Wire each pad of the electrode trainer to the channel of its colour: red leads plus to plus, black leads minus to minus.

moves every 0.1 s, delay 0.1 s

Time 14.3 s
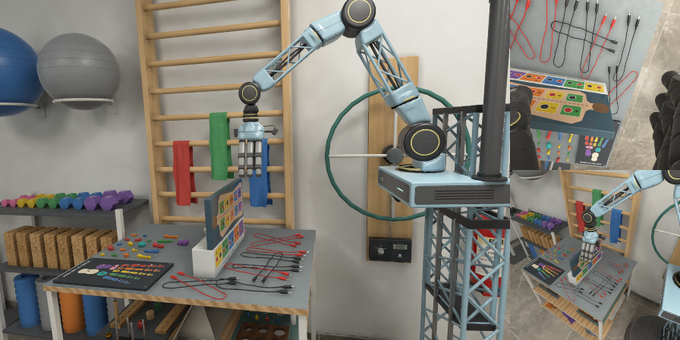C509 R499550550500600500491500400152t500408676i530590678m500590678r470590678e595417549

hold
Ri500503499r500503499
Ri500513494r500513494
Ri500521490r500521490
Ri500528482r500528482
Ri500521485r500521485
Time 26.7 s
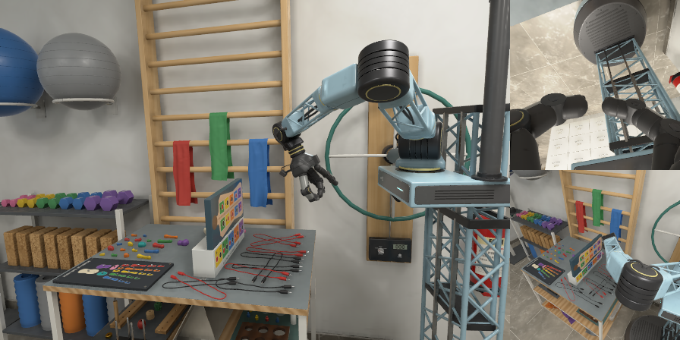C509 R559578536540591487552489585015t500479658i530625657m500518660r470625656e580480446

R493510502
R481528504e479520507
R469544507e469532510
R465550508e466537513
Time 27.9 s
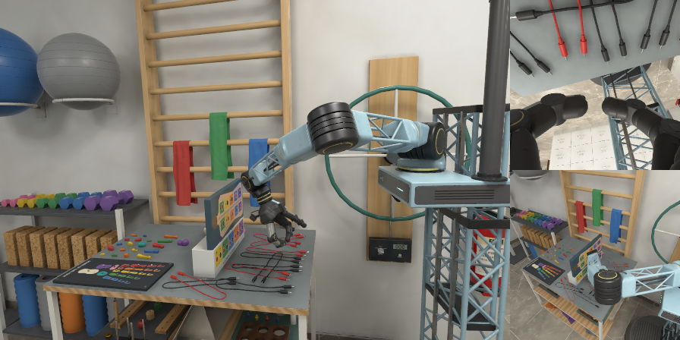C509 R526627543541590487552489585015t500479658i530625657m500518660r470625656e552516462

hold
R500499500
hold
hold
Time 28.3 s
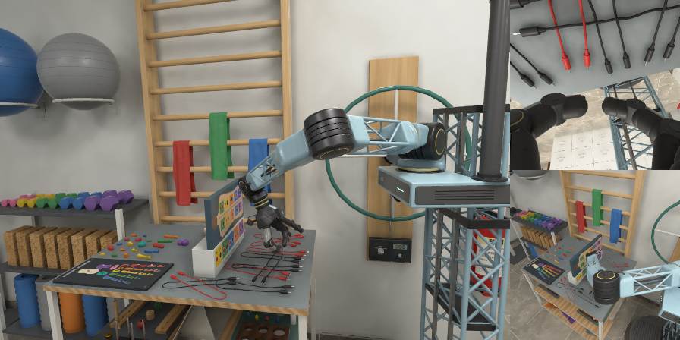C509 R525628543540591487552489585015t500479658i530625657m500518660r470625656e551516462

hold
R497515501498499498500
R493533501496497495500
R491550502496496493500e482538522
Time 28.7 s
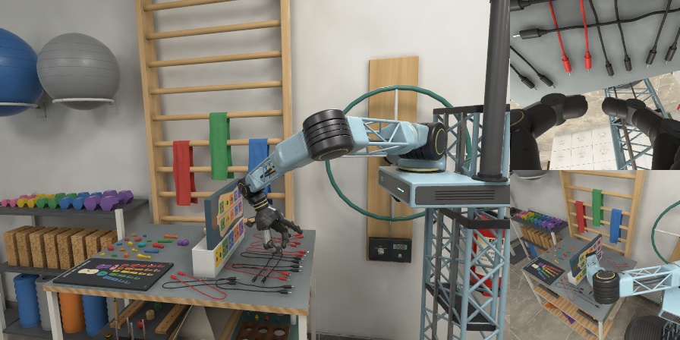C509 R524632543542590486551490585015t500479658i530625657m500518660r470625656e550517463

R492553502496497493500
R496543501
R498528501e495522509
R502515499500500501500e501510499
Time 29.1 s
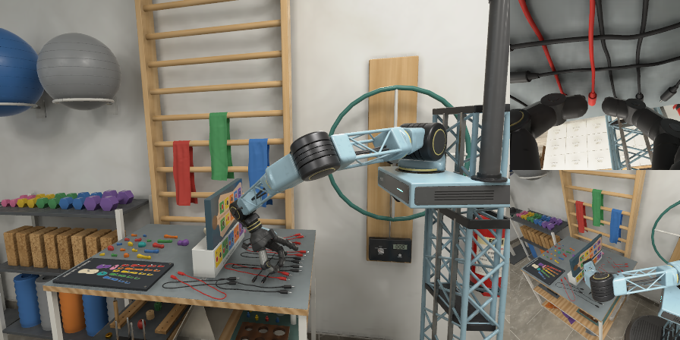C509 R522650544550585483547490587015t500479658i530625657m500518660r470625656e544532472

R506508497e502505497
R508504496e503500495
R509501495e505499492
R509502495
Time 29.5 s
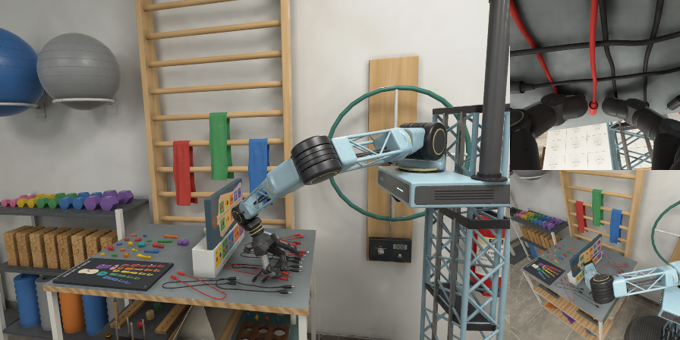C509 R524653543549586483547490587015t500480657i530625657m500518660r470625656e544535472

R507503496
R504504498
R502505499t500499502
hold
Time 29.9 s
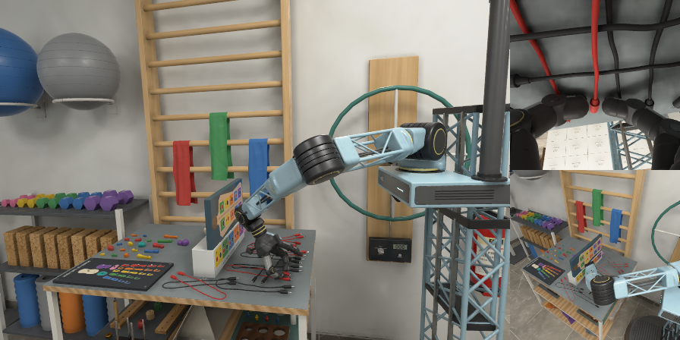C509 R526654541548586483548490587014t500481656i530625657m500518660r470625656e545534470

R502505500t500498503
Rt500497504
hold
hold
R503502501t500496505
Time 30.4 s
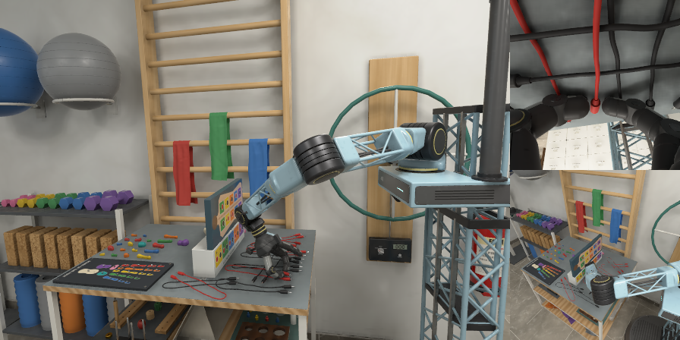C509 R526654541548586483548491587013t500482656i530625657m500518660r470625656e545534470

R505499501t500495505
hold
R503503500t500500502m500498500
Rt500505500m500495500
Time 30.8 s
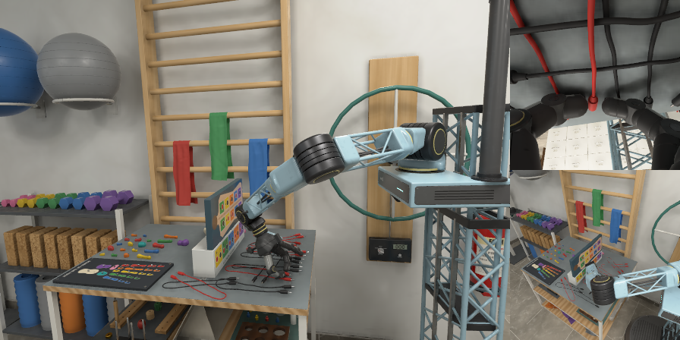C509 R527653541548586483548490587015t500479659i530625657m500518660r470625656e546534469

hold
Rt500505500m500495500
Rt500504500m500495500
Rt500499500m500498499r500500501
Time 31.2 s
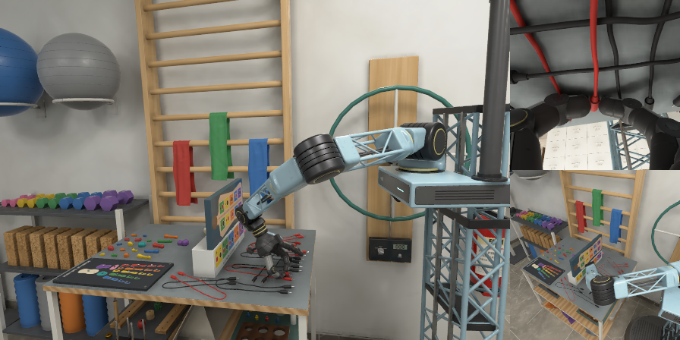C509 R527653541548586483547490588007t500484658i530625657m500514661r470625656e546534469

Rt500501499i500496503m500495497r500497503
Rt500502498i500493506m500494496r500493506
Rt500503499i500493506m500494497r500493506
R501498501i500492506r500492506
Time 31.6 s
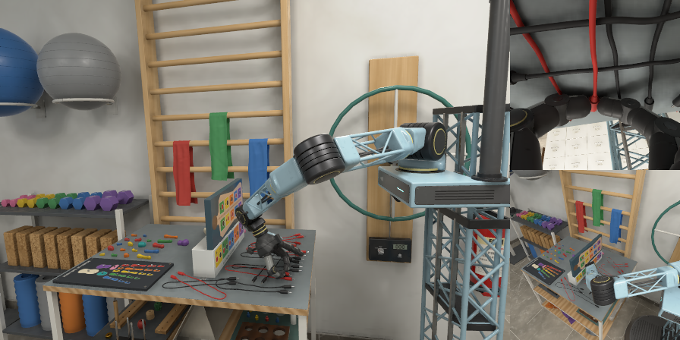C509 R527654541548586483547490588005t500483657i530621660m500512660r470621660e546534469

R501494500i500492506r500492506
R500490500i500492506m500496498r500492506
R500489500t500502499i500492505r500492505
Ri500492505m500497499r500493504
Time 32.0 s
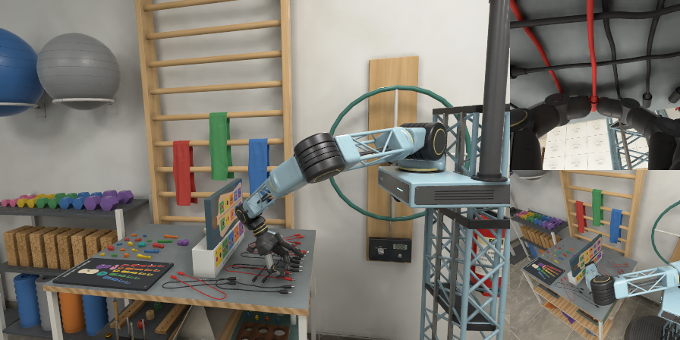C509 R527652541549586484547490587005t500484657i530614665m500512660r470613666e546532469

R500497500i500496503r500497502
Ri500500501r500501500
Ri500501499r500502499
hold
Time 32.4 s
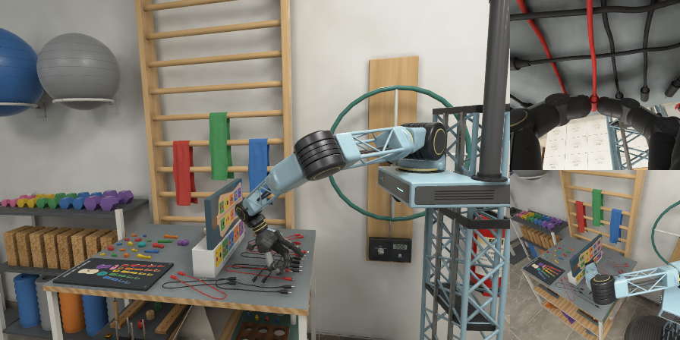C509 R527650541549586484547490587005t500484657i530609669m500512660r470609669e546531469

Ri500501499r500501499
Rm500496498r500502499
R501493500t500504498m500493496r500501499
R502485500500501499500t500507497i500496502m500488494r500496502e501492498
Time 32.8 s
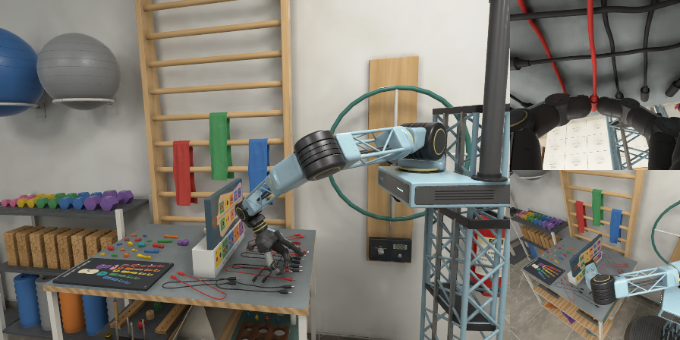C509 R527650541549586484547490587005t500484657i530610668m500512660r470610668e546530469

R505476499499505498500t500508496i500493504m500487493r500493504e500487500
R510472497499511496500i500492505r500492505e499484502
R512478496498521494500i500492505m500487492r500492504e492484513
R511489496497529492500t500510495i500492504m500484491r500492504e485492524
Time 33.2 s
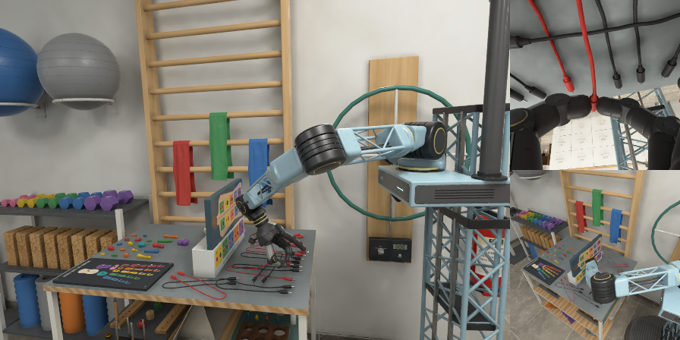C509 R530640540550584478556489582004t500484658i530604672m500512660r470603672e546525470

R503496497496534490500t500512493m500482488r500493503e479495536
R495500499495536490500t500514492i500496502m500479486e477497542
R487501500494537491500t500515491i500497501m500476484e477499546
R480499501493538493500t500516490m500474482e479494546
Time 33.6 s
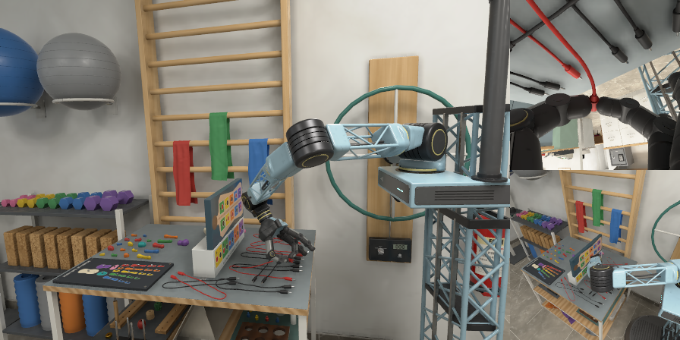C509 R531638538545577455582484554004t500484658i530597675m500512660r470596675e540523480

R477501503494538494500t500517489m500473481r500499501e480481552
R475500503494538495500e483474552
R475500502495538496500
R475500502496538496500
